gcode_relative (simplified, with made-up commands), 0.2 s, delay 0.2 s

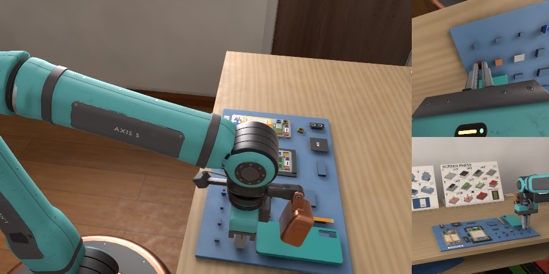R 427 -10 27, 0 0 -100, 3 100 0, 8. Camera 400 -477 666, -8 77 -64, 99 11 2

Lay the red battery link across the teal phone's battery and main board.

G91 G1 X7.5 Y26.0 Z6.8 A0.0 B0.0 C0.0 S6.5
